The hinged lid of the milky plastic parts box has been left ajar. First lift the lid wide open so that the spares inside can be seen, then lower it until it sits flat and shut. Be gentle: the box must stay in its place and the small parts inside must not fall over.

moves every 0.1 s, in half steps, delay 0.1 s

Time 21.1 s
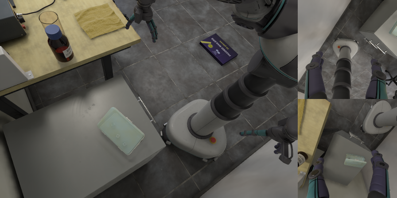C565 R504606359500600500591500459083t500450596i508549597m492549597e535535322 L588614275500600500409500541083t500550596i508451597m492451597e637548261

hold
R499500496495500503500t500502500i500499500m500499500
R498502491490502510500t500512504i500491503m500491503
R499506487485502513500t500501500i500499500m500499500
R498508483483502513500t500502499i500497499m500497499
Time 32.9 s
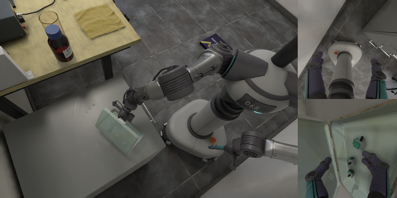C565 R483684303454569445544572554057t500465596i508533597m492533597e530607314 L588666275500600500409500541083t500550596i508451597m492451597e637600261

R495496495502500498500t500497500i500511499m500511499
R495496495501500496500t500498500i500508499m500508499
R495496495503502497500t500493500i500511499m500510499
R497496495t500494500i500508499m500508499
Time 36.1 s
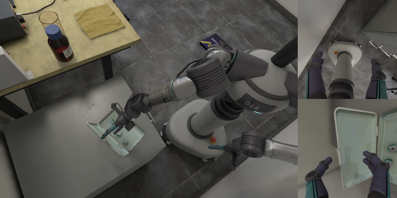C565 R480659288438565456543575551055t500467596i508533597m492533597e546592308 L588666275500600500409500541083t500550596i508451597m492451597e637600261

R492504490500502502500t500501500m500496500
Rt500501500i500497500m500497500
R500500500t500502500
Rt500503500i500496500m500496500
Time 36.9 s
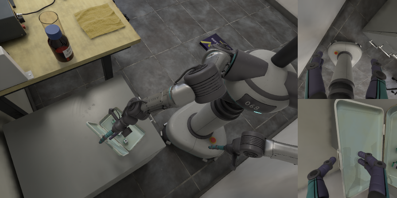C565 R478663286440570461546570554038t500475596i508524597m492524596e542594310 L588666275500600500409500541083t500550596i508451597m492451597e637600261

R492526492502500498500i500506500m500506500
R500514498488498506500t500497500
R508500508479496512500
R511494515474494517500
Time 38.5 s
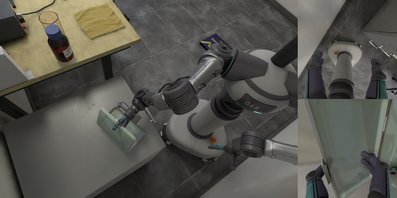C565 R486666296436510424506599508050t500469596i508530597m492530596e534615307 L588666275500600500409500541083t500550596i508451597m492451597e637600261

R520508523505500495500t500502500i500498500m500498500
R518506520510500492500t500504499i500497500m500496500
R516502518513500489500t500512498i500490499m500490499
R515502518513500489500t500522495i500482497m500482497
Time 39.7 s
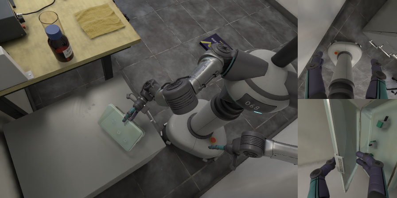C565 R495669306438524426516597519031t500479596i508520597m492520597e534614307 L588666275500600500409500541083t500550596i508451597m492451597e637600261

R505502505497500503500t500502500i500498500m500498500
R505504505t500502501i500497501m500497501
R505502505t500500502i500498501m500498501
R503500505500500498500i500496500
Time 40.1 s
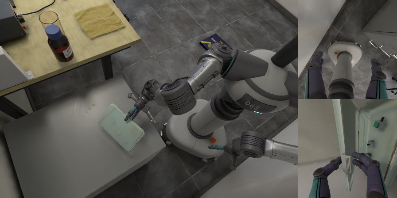C565 R496670308437523425514597518018t500485595i508514597m492514597e534616308 L588666275500600500409500541083t500550596i508451597m492451597e637600261

R503500503503500497500t500504500i500495500m500495500
R503500503t500504500i500495500m500496500
R503500503503500497500t500504500i500495500m500496500
R503500505505500497500t500504500i500495500m500495500
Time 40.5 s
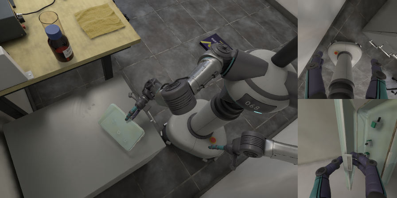C565 R496670308438524426516597519010t500489596i508510597m492510597e534616308 L588666275500600500409500541083t500550596i508451597m492451597e637600261

R502498502505500497500t500504500i500495500
R502500502t500505500i500495500m500495500
R502502500503500497500t500503500i500499500m500495500
R498502498508500493500t500505498i500496498m500497499
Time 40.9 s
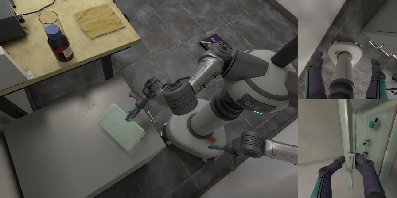C565 R497671309438528426518596521003t500492596i508506597m492506597e534615307 L588666275500600500409500541083t500550596i508451597m492451597e637600261

R497502497510500492500t500516490i500488493m500490494
R495502495513500489500t500524482i500480488m500482488
R495502495517500487500t500526479i500479487m500480487
R495502495518500485500t500525480i500480488m500482489
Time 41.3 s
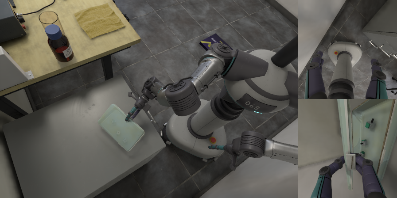C565 R496671308441539429525592530000t500493595i508503596m492503595e538612305 L588666275500600500409500541083t500550596i508451597m492451597e637600261

R495504495518500484500t500525481m500483490
R495504493518500484500i500481489
R495504495518500485500
R497504497512500490500
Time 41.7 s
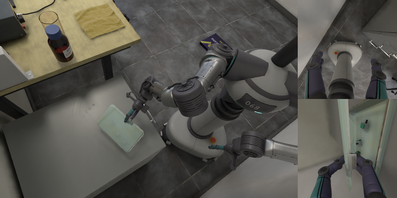C565 R495672307445552434533586540000t500493595i508503595m492503595e540609304 L588666275500600500409500541083t500550596i508451597m492451597e637600261

hold
hold
hold
Rt500518489i500485492m500486493
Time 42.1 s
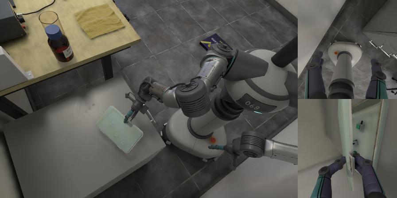C565 R495672307447557437537582544000t500493595i508504596m492505596e542608303 L588666275500600500409500541083t500550596i508451597m492451597e637600261

Rt500506497i500495498m500496498
Rt500499500i500500501m500499500
R502502502i500501500m500501500
R505504505t500501500i500499500m500499500
R507506508505500495500t500501499i500499499m500499499
R508508508510500490500t500500499i500500499m500500499
R510510510518500485500t500496500i500505499m500504499e506488499
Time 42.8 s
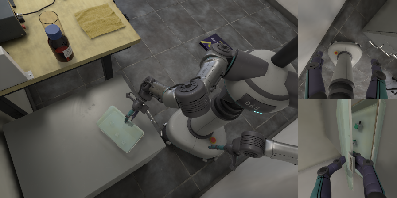C565 R496673308448559438538581545003t500492595i508506597m492506597e542608303 L588666275500600500409500541083t500550596i508451597m492451597e637600261

R511514513522500482500t500498501i500503499m500503499
R511516513525500479500t500494501i500507499m500506499
R510516510526502475500t500494501i500505500m500505500
R508516510528502476500t500489501i500508500m500509500
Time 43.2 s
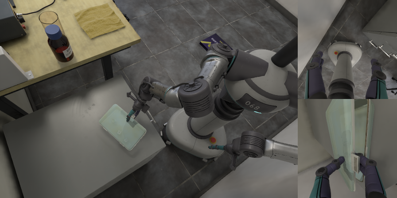C565 R499677311459577451549564559012t500488595i508511596m492511596e544605302 L588666275500600500409500541083t500550596i508451597m492451597e637600261

R508516510528500477500i500504500
R507516508528500477500t500489500i500505500m500508500
R505512505528500476500t500495501m500504501
R503502503528500476500t500494501i500507501m500505501
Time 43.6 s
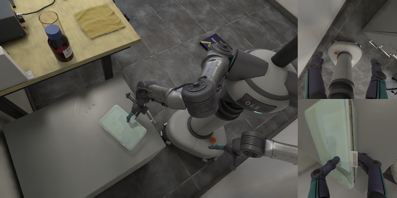C565 R500680313472590466558544568028t500479596i508517596m492518596e545605302 L588666275500600500409500541083t500550596i508451597m492451597e637600261

R498492500526500477500t500492500i500511500m500506501
R493486492523500480500i500508500
R489486485520500484500t500498500i500504500
R484492482512500490500t500502500
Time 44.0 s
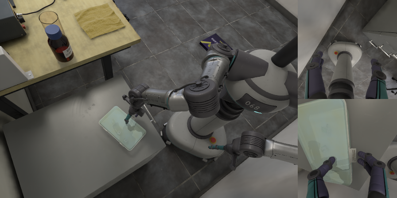C565 R500679313488598485563519575044t500470596i508526597m492524597e546604302 L588666275500600500409500541083t500550596i508451597m492451597e637600261

R484502480502500498500
R489508487495500503500t500503500
R495512495490500506500
R498512498485500513500t500501500
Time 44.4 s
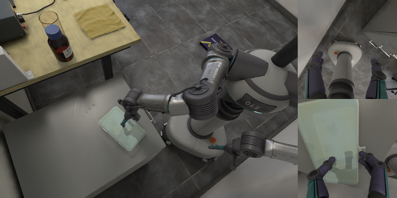C565 R497680309490599488564516575043t500472596i508527597m492526597e545606301 L588666275500600500409500541083t500550596i508451597m492451597e637600261

R500510500480500518500
R500508500482500516500
R498506500485500513500
hold
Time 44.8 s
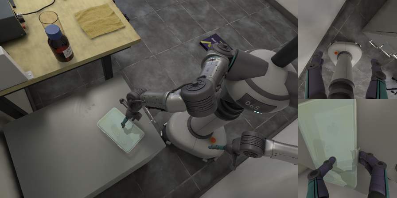C565 R496681308480595476561531573043t500472596i508527597m492526597e544605302 L588666275500600500409500541083t500550596i508451597m492451597e637600261

R498502500497500503500
Rt500502500
hold
R500498500i500499500
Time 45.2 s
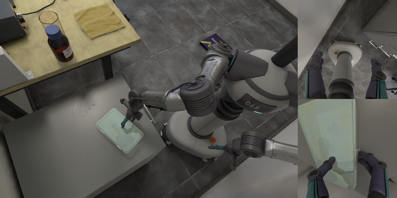C565 R496682308476593473560536571043t500472596i508527597m492526597e544605303 L588666275500600500409500541083t500550596i508451597m492451597e637600261

R503494503
R507486506t500499500i500502500m500503500
R510470510t500498500
R518458520i500502500m500502500
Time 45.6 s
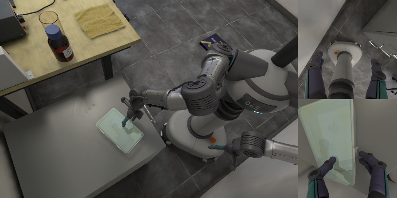C565 R497678310476593473560536571044t500472596i508527597m492528597e545602303 L588666275500600500409500541083t500550596i508451597m492451597e637600261

R528448533t500496500i500504500m500504500
R534442540t500498500i500502500m500501500
R534444538t500495500i500505500m500504500
R531452536t500498500i500502500m500502500
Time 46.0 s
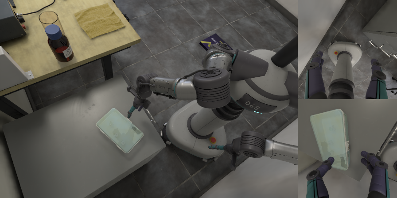C565 R503668316476593473560536571049t500470596i508530597m492530597e549594305 L588666275500600500409500541083t500550596i508451597m492451597e637600261

R523464528t500495500i500505500m500505500
R516472518t500498500i500501500m500502500
R510482512t500495500i500504500m500504500
R505490507t500494500i500506500m500506500
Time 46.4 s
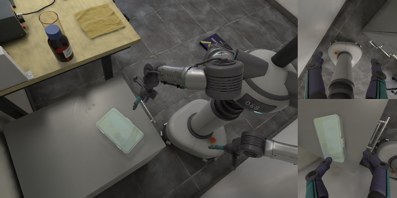C565 R508660322476593472560536571057t500466596i508533597m492534597e554587307 L588666275500600500409500541083t500550596i508451597m492451597e637600261

hold
R502498500
hold
hold
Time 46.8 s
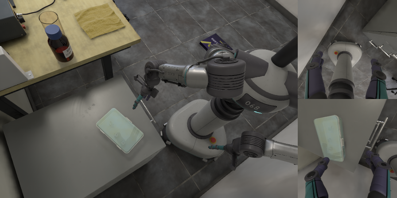C565 R508660322476593473560536571067t500460596i508539597m492539597e554586307 L588666275500600500409500541083t500550596i508451597m492451597e637600261

hold
hold
hold
hold
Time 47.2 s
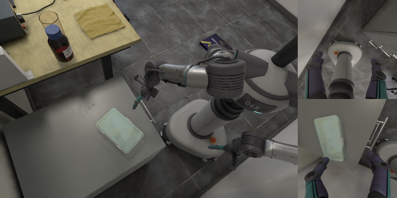C565 R508660322476593473560536571068t500460596i508539597m492539597e554586307 L588666275500600500409500541083t500550596i508451597m492451597e637600261

hold
hold
hold
hold
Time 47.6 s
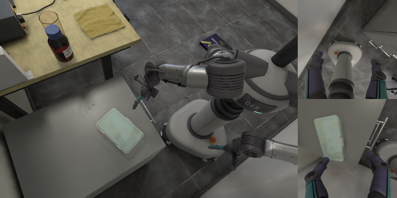C565 R508660322476593473560536571068t500460596i508539597m492539597e554586307 L588666275500600500409500541083t500550596i508451597m492451597e637600261

done
